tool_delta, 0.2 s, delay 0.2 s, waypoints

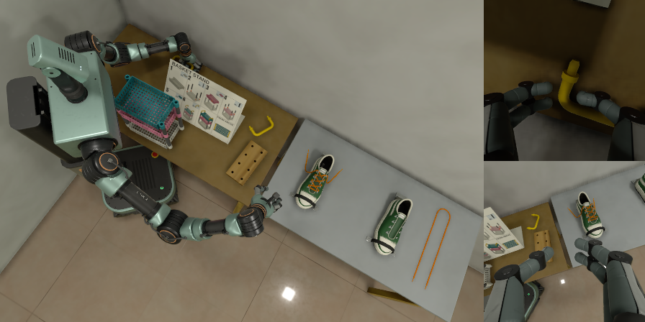R 219 1164 215, 42 74 53, 71 10 -70, 30, tips 0 -24 145, 12 23 147, -12 23 147. L -134 1601 1013, 15 99 -1, -94 14 31, 30, tips 0 24 129, 12 -23 131, -12 -23 131. Base. Camera 1607, 9 96 28, 100 -9 0

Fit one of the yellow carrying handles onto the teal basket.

R499500499500500500501t500500501i500500500m500500500 L501501508500500499489t500496500i500507500m500507500 B500500500
